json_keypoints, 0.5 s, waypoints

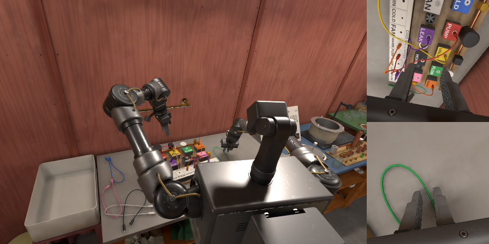R 725 -236 34, 40 -6 -92, -15 -99 0, 18. L 601 212 300, 7 -23 -97, 95 30 0, 40. Camera -329 333 922, 84 -19 -51, -18 -98 7
{"right": {"points": [676.9, -228.6, 143.6, 727.4, -216.8, 33.7, 721.7, -254.7, 33.7]}, "left": {"points": [592.2, 240.0, 416.0, 629.8, 221.1, 299.6, 572.4, 202.7, 299.6]}}

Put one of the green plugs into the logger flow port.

{"right": {"points": [676.6, -229.1, 125.6, 727.8, -217.1, 16.1, 722.1, -255.0, 16.0]}, "left": {"points": [591.9, 240.1, 416.3, 629.5, 221.2, 299.9, 572.1, 202.8, 300.0]}}
